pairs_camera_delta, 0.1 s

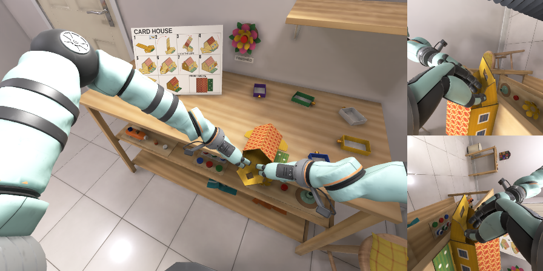R 191 107 534, 8 15 99, -98 -17 11, 13, tips 13 27 104, 18 52 105, 4 52 106. L 115 80 575, 47 30 83, -68 -48 56, 13, tips 13 -26 105, 18 -51 105, 3 -52 106. Base. Camera 549, -5 -65 -75

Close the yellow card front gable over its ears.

R: position x=-2 y=+10 z=-18 rotation rx=+5.5 ry=-0.7 rz=+2.2 grip=+1 thumb thumb_x=+0 thumb_y=-1 thumb_z=+0 index index_x=+0 index_y=+0 index_z=+0 middle middle_x=+0 middle_y=+0 middle_z=+0 | L: position x=-9 y=-10 z=-19 rotation rx=-0.6 ry=+0.1 rz=-0.7 grip=+1 thumb thumb_x=+0 thumb_y=+0 thumb_z=+0 index index_x=+0 index_y=+0 index_z=+0 middle middle_x=+0 middle_y=+0 middle_z=+0 | base forward=+0 left=+0 turn_left=+0.0
